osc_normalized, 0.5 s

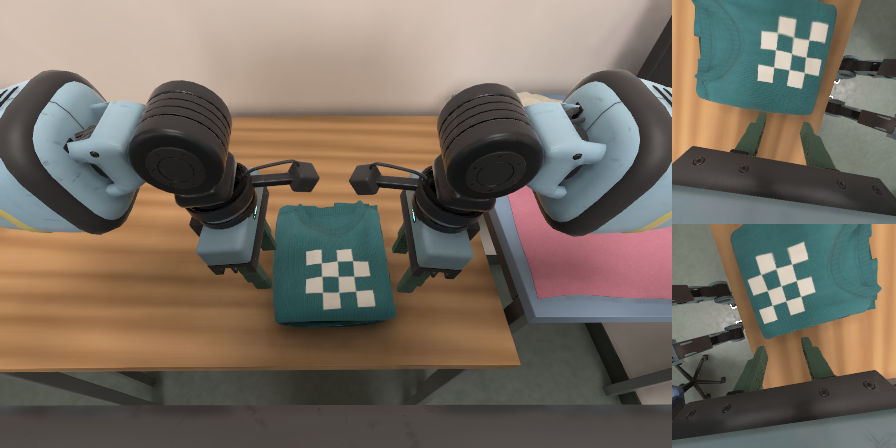R 393 -91 129, 0 15 -99, 100 0 0, 48. L 399 95 128, 0 -14 -99, -100 0 0, 48. Base. Head 0 54. Camera 183 0 512, 59 0 -81, 0 -100 0

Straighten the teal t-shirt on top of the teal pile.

[0.039, -0.056, 0.028, 0.000, 0.000, 0.000, 0.07, 0.040, 0.053, 0.032, 0.000, 0.000, 0.000, 0.08, 0.000, 0.000, 0.000, 0.000, 0.000]
